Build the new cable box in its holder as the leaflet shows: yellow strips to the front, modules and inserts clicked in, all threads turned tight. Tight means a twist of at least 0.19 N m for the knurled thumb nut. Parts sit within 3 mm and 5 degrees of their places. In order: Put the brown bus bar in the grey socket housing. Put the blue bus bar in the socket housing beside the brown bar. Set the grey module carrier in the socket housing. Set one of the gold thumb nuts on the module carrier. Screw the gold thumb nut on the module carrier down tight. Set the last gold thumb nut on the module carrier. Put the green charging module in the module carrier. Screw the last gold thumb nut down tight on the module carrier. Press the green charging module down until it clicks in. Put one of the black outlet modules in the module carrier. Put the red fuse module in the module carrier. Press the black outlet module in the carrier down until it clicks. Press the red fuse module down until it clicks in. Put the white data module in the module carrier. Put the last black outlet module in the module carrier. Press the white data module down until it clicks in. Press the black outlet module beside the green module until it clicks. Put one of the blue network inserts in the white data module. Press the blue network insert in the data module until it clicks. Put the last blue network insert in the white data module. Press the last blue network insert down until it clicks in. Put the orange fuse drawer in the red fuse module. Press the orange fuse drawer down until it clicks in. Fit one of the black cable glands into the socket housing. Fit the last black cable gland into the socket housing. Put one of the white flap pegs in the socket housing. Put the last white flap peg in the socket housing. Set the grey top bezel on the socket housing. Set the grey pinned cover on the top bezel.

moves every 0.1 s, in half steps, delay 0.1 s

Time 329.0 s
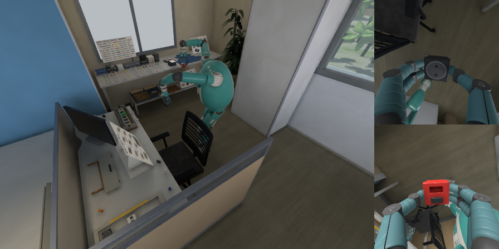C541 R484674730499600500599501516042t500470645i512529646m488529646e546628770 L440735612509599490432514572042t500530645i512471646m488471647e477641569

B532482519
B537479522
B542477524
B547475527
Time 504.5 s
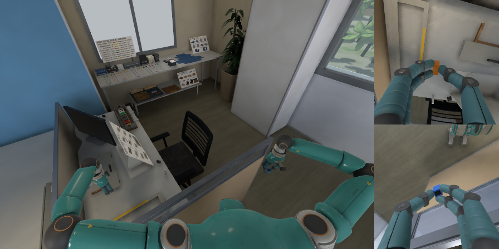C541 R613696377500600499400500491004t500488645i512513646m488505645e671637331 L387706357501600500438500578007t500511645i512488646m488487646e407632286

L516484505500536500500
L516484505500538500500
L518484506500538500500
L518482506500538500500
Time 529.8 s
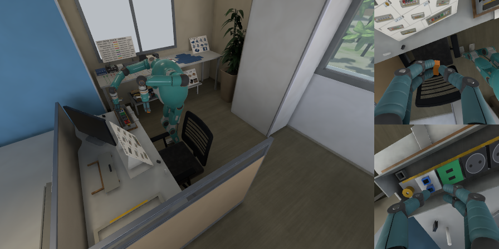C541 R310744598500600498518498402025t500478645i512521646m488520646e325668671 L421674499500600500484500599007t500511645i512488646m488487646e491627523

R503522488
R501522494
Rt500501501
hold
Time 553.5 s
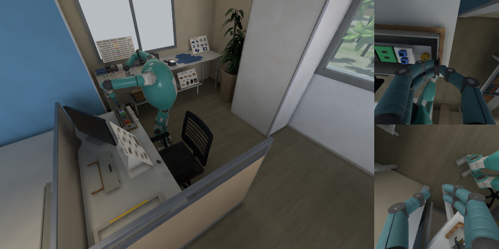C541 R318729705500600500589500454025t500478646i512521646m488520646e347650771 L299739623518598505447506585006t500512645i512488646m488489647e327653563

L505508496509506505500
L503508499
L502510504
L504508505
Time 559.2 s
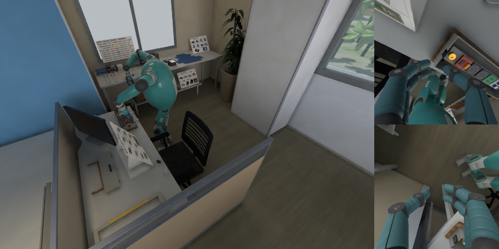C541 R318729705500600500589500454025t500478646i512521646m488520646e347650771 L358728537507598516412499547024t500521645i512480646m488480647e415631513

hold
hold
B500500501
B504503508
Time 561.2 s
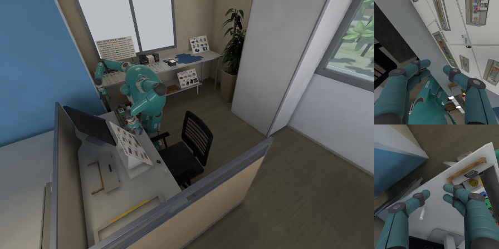C541 R273729619500600500600500502025t500478646i512521646m488520646e266650690 L389728491499598517400500498024t500521645i512480646m488480647e450631498

hold
hold
L521500480500492500500
L542500460500480500500
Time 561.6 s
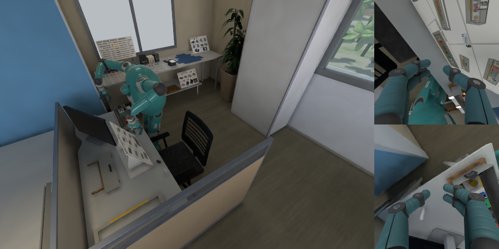C541 R272729619500600500600500502025t500478646i512521646m488520646e266650691 L389728491499598517400500497024t500521645i512480646m488480647e450631498

L561502441500472500500
L571502428500466500500
L573504420500460500500
L570508421500456500500e509504508
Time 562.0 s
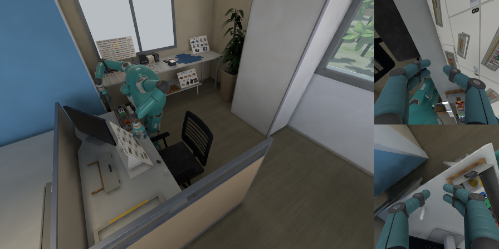C541 R272729619500600500600500502025t500478646i512521646m488520646e266650691 L403729476495598517403500474024t500521645i512480646m488480647e455629503

L570512421500454500500e504508500
L569514423500454500500e495508492
L572518422498448499500e489508487
L573522425498444499500
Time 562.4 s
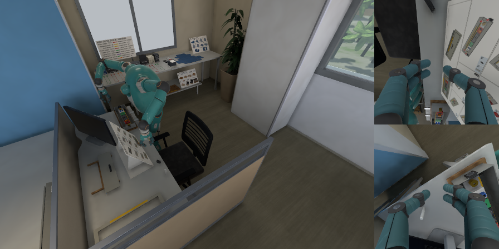C541 R272729619500600500600500502025t500478646i512521646m488520646e266650691 L418732459489598515419500442024t500521645i512480646m488480647e456630503

L572524429500442500500
L574528435500440500500
L566538444498446499500
L552546456498458499500
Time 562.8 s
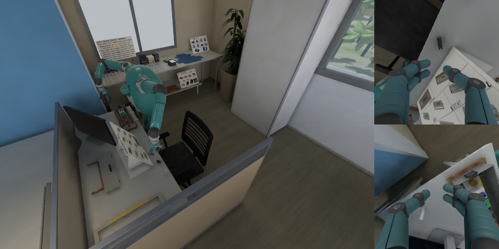C541 R272729619500600500600500502025t500478646i512521646m488520646e266650691 L434738443484598509453501412024t500521645i512480646m488480647e450633497

L529544475498476499500
L510536492
L500520500498498499500
hold
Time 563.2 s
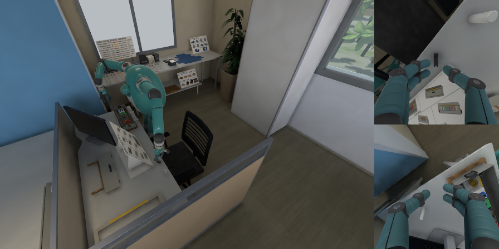C541 R272729619500600500600500502025t500478646i512521646m488520646e266650691 L439746438484598506467500406024t500521645i512480646m488480647e441638490

L500500500
hold
hold
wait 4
L497500501
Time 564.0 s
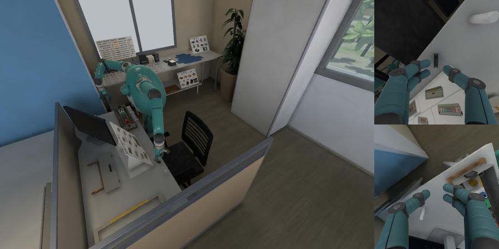C541 R272729619500600500600500502025t500478646i512521646m488520646e266650691 L439747438484599506467500406024t500521645i512480646m488480647e441638490

hold
hold
hold
L490526506502496501500
L479552511502494501500
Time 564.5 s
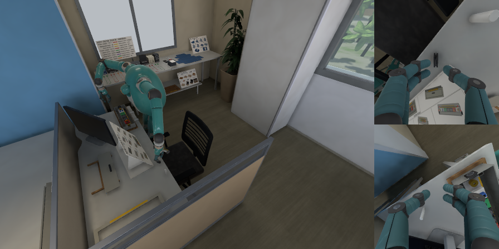C541 R272729619500600500600500502025t500478646i512521646m488520646e266650691 L439747438484599506467500406024t500521645i512480646m488480647e441638490

L484554507e481530484
L496538502500498500500
L503520502
L497506501
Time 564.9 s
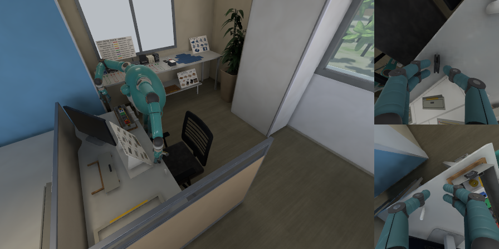C541 R272729619501600500600499502025t500478646i512521646m488520646e266650691 L436757440483598506470501405024t500521645i512480646m488480647e437644486

hold
L500500500
hold
hold
hold
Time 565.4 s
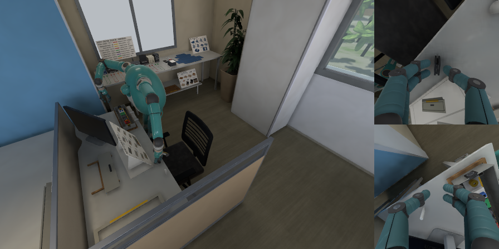C541 R272729619500600500600500502025t500478646i512521646m488520646e266650691 L436758440483598506470501405024t500521645i512480646m488480647e436645486

L504498498
L507496497
L505496499
hold
L500500500
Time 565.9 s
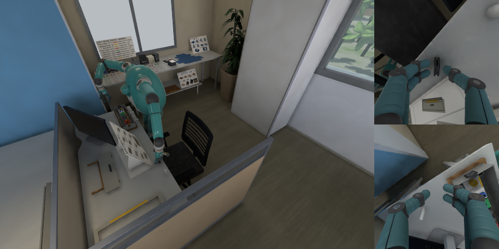C541 R272729619500600500600500502025t500478646i512521646m488520646e266650691 L437757439483598506470501405024t500521645i512480646m488480647e436645486

hold
Lt500497500i500504500m500505500
Lt500496500i500505500m500506500
Lt500496500
Lt500496500i500505500m500506499
Lt500496500i500505500m500506500
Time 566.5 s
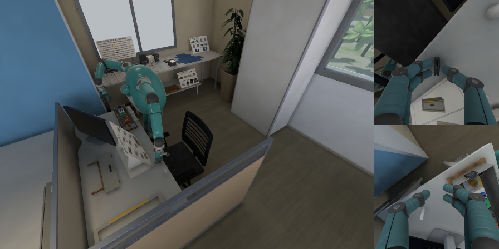C541 R272729619500600500600500502025t500478646i512521646m488520646e266650691 L437757439483598506470501405016t500518645i512484646m488485647e436645486

Lt500496500i500505500m500505500
Lt500496500i500505500m500505500
Lt500498499i500502499m500502499
Lt500492497i500506497m500506497
Lt500486494i500510495m500511495
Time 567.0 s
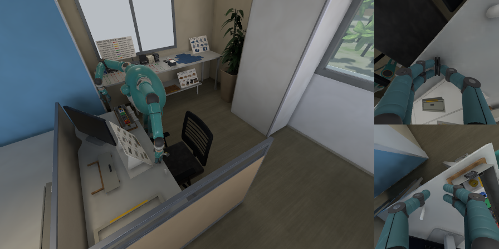C541 R272729619500600500600500502025t500478646i512521646m488520646e266650691 L437757440483598506470501405009t500515646i512489647m488490647e436645486

Lt500484493i500511495m500512495
Li500511496m500512495
Li500512495
hold
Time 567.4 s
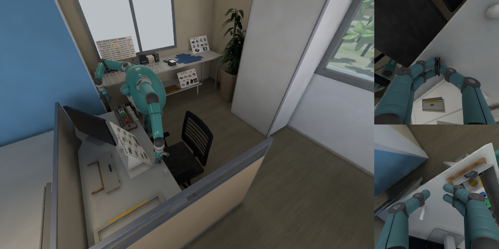C541 R272729619500600500600500502025t500478646i512521646m488520646e266650691 L437757439483598506470501405006t500513645i512489646m488490646e436645486

hold
R501500498 L500476500
R502500497 L500448500
L502426501500502500500
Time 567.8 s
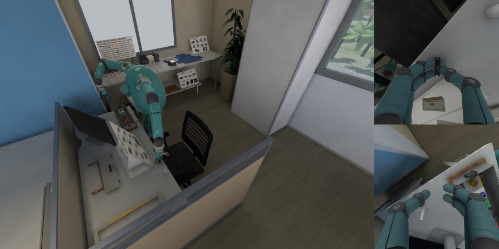C541 R273729619500600500600500502025t500478646i512521646m488520646e266650691 L437755439483598506470501405006t500513645i512490646m488490646e437643487

L497416505500510500500
L475422518500524500500
L452434534503540499500e532462536
L438454549503552499500e519466527
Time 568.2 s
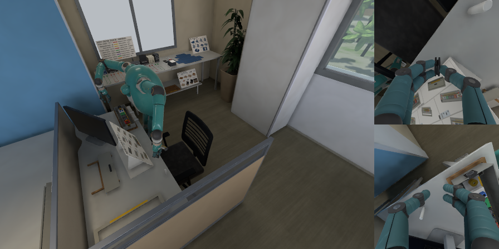C541 R273729619500600500600500502025t500478646i512521646m488520646e266650690 L435738441484598507461500408006t500513645i512490646m488490646e448633495

L433470558501560498500e516478521
L427476564501564498500
R500500500 L430476568503560499500
L430480575503558499500
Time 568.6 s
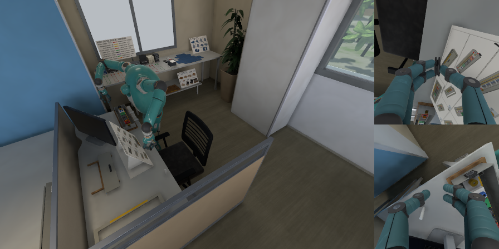C541 R273729619500600500600500502025t500478646i512521646m488520646e266650690 L420730454490599514426501433006t500513645i512490646m488490646e452627501

L431482577503554499500
L431484580503550499500
L433488581501546498500
L431490580501544498500
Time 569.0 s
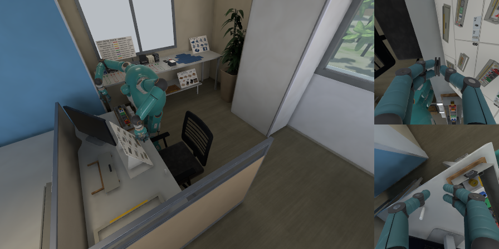C541 R273729619500600500600500502025t500478646i512521646m488520646e266650690 L405725472497598518405503470006t500513645i512490646m488490646e452625502

L432492578503542499500
L431494580502540501500
L431496580500540500500
L428498578501538498500
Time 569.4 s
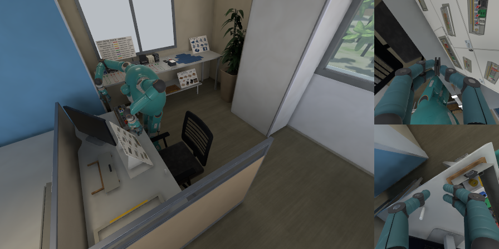C541 R273729619500600500600500502025t500478646i512521646m488520646e266650690 L391723490504598517400504503006t500513645i512490646m488490646e449626499

L428500578501536498500
L425502579503538499500
L425506579503538499500e411544447
L426512577500540500500
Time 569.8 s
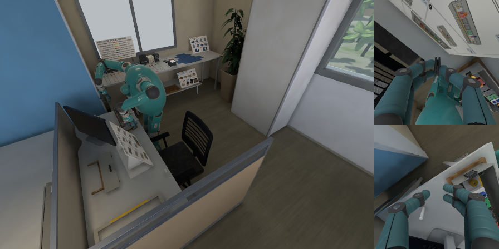C541 R273729619500600500600500502025t500478646i512521646m488520646e266650690 L375723507510598515406505532006t500513645i512490646m488490646e436634489

L428516578500542500500
L435528582500548500500
L444538583500552500500
L455546580500552500500
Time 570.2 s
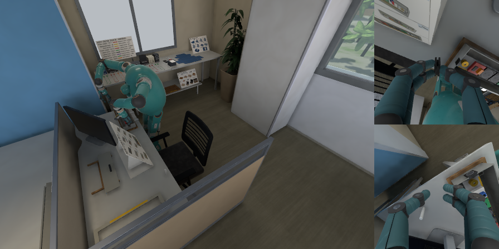C541 R273729619500600500600500502025t500478646i512521646m488520646e266650690 L361727525516598511422506562006t500513645i512490646m488490646e410646479

L464548572500550500500e383558509
L479540543500532500500e424538511
L492528514500512500500
hold
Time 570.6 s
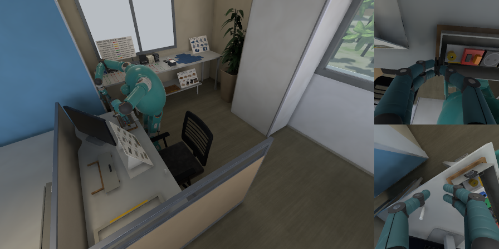C541 R273729619500600500600500502025t500478646i512521646m488520646e266651690 L353737539519598504447506584006t500513645i512490646m488490646e387658480

L503504499
hold
L500500500
hold
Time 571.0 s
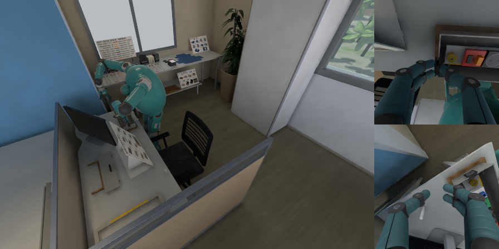C541 R273729619500600500600500502025t500478646i512521646m488520646e266651690 L353739539519598504448506585006t500513645i512490646m488490646e386659480

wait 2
L497502498502502504500
L494504494507502509500
L496506495
L500508500
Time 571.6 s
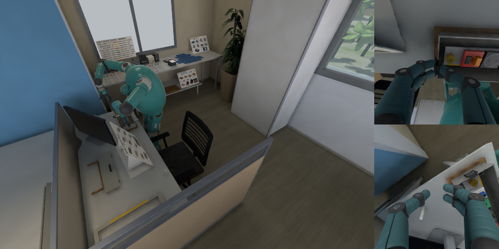C541 R273729619500600500600500502025t500478646i512521646m488520646e266651690 L352739539516599507448502586006t500513645i512490646m488490646e388659480

L501510503
L502508501
L502508501
L503508502
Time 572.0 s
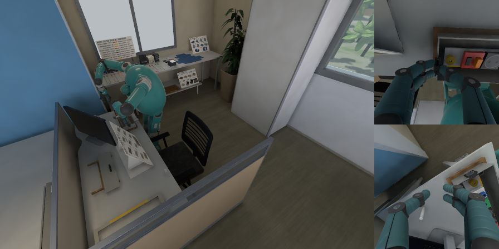C541 R273729619500600500600500502025t500478646i512521646m488520646e266651690 L352741539515599507448502586006t500513645i512490646m488490646e389660480

L503508502
L502506501
L500508500
L498508499
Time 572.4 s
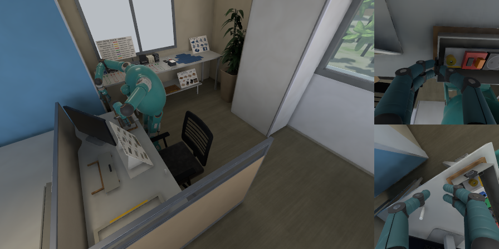C541 R273729619500600500600500502025t500478646i512521646m488520646e266651690 L353742539515599507448502586006t500513645i512490646m488490646e389661480

hold
hold
hold
L500510500
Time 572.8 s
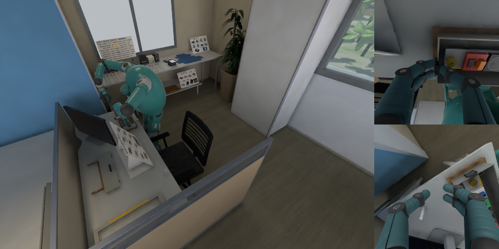C541 R273729619500600500600500502025t500478646i512521646m488520646e266651690 L353743539515599507448502586006t500513645i512490646m488490646e389662480

L500518500
L501518498
L501514498t500485493i500511496m500513495
L500510500
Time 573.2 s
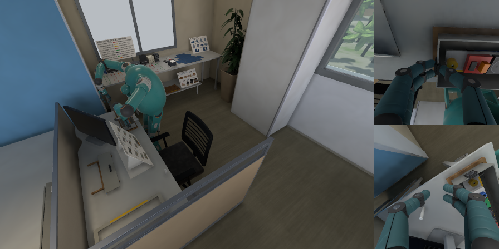C541 R273729619500600500600500502025t500478646i512521646m488520646e266651690 L353747539515599507448501586006t500513645i512490646m488490646e388664480

L500508500
hold
hold
hold
Lt500492497i500506498m500506498
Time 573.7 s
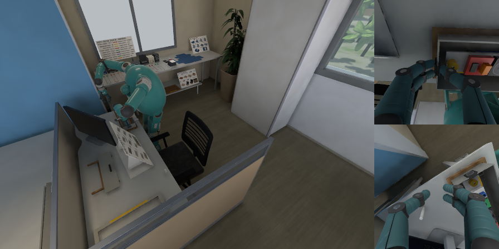C541 R273729619500600500600500502025t500478646i512521646m488520646e266651690 L352748539515599507448502586006t500513645i512490646m488490647e388665480

Lt500501500i500501500m500501500
Lt500502500i500499500m500499500
Lt500502500i500497500m500497500
Lt500503500i500496500m500496500
Lt500505500i500493500m500492500
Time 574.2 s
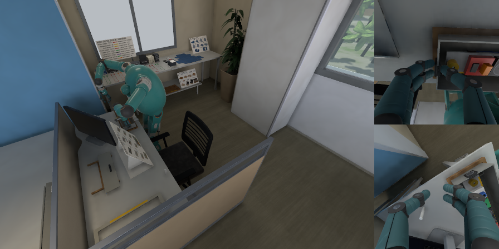C541 R273729619500600500600500502025t500478646i512521646m488520646e266651690 L353748539515599507448502586011t500516645i512488647m488488647e388665480

Lm500494500
Lt500501500
hold
hold
hold
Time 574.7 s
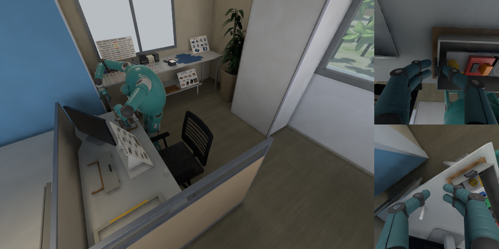C541 R273729619500600500600500502025t500478646i512521646m488520646e266651690 L353748539515599507448502586021t500519645i512481647m488482647e388665480

hold
L500476500t500501500m500499500
R500498500 L500448496500496500500
L497424482500486500500
L495410465500474500500
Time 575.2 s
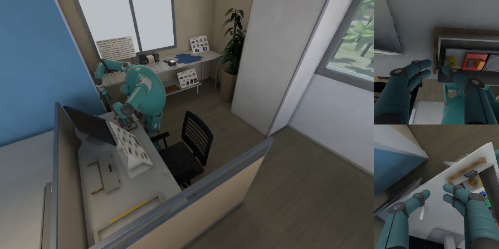C541 R273728619500600500600500502025t500478646i512521646m488520646e266650690 L352740538515599508446502584022t500520645i512481647m488481647e389661480

L501408452502464501500e567424498
L510410443503454499500e584424503
L525418438501448498500
L537428434501446498500
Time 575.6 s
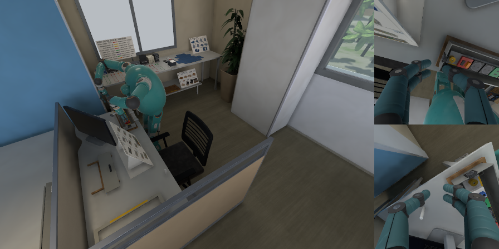C541 R273728619500600500600500502025t500478646i512521646m488520646e266650690 L353720527511599512423501564022t500520645i512481647m488481647e404645479

L547442425500442500500
L554452418500440500500
L557464415503438499500
L557470413501436498500
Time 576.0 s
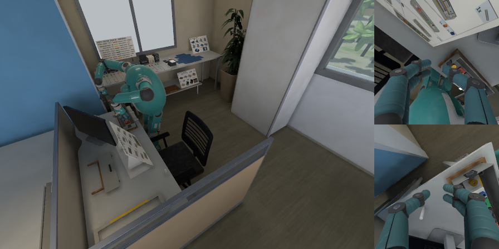C541 R273729619500600500600500502025t500478646i512521646m488520646e266650690 L364708510505598517403501524022t500520645i512481647m488481647e429634486

L558476414500434500500
L558480414500434500500
L556484414500434500500
L555488416500434500500e538490534
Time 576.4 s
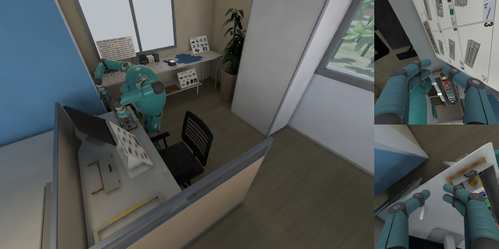C541 R273729619500600500600500502025t500478646i512521646m488520646e266650690 L376703491496598518404501473022t500520645i512481647m488481647e447627497

L554492418500436500500e530496527
L555494416500436500500
L554500418500436500500
L554504418498434499500
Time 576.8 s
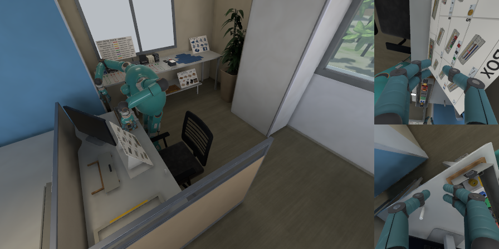C541 R273729619501600500600499502025t500478646i512521646m488520646e266650690 L387701472487598514428501430022t500520645i512481647m488481647e454625504

L554508421498434499500
L555510423499434502500
L558514425499434502500e502504501
L561518429500436500500e501506498
